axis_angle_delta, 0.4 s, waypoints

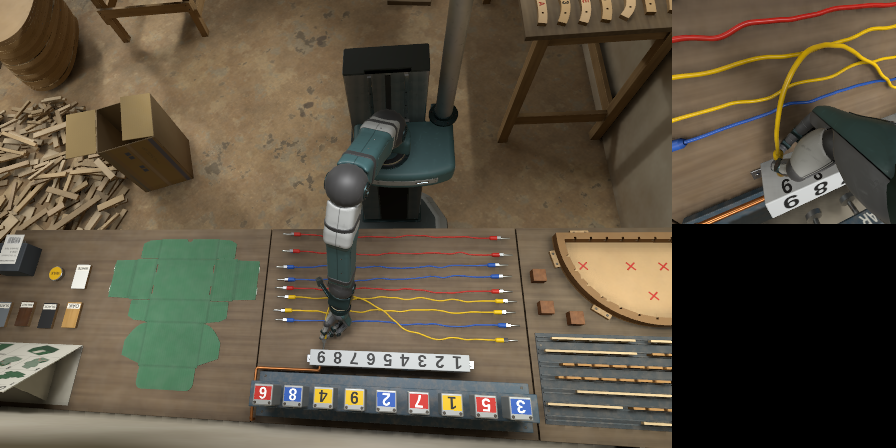R 596 -196 39, 62 -63 -47, -1 59 -81, 1, tips 12 34 124, 16 56 125, 7 45 63. Base. Camera 755 30 1388, -37 -14 -92, -5 99 -14

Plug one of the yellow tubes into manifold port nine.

position: 1.4 -0.1 0.0; rotation: -0.08 -1.00 0.02 0.3; gripper: 0.0; thumb: 0.7 2.8 -1.2; index: 0.5 -2.4 -1.2; middle: 0.0 0.0 0.0
base: 0.0 0.0 0.0
